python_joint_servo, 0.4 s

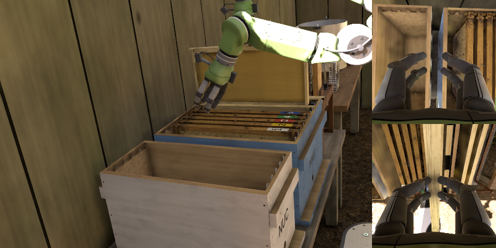R joints -14 15 92 3 55 -141 159, 563 -80 1058, 0 0 -100, 0 -100 0, 11, tips 18 -12 145, 18 15 145, -18 15 146, -18 -15 145. L joints 14 -24 72 62 37 -97 106, 576 292 936, 50 0 -87, 0 -100 0, 30, tips 18 23 147, 18 -23 146, -18 -23 147, -18 23 146. Torso joints 736. Base. Camera 73 1298 1276, 47 -82 -33, -88 -46 -13
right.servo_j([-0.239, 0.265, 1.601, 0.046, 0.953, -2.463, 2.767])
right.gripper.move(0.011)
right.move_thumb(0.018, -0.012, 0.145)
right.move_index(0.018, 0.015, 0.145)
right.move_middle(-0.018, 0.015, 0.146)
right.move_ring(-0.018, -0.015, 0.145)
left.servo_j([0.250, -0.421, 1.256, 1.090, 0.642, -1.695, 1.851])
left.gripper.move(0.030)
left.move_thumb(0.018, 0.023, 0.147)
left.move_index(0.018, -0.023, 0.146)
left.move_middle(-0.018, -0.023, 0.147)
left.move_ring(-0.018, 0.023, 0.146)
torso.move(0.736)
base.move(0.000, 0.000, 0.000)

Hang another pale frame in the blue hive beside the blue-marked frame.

right.servo_j([-0.251, 0.155, 1.492, 0.169, 0.829, -2.283, 2.652])
right.gripper.move(0.000)
right.move_thumb(0.018, 0.011, 0.131)
right.move_index(0.018, -0.022, 0.123)
right.move_middle(-0.018, -0.021, 0.123)
right.move_ring(-0.018, 0.023, 0.122)
left.servo_j([0.250, -0.421, 1.256, 1.090, 0.643, -1.695, 1.850])
left.move_index(0.018, -0.022, 0.146)
left.move_ring(-0.018, 0.022, 0.146)
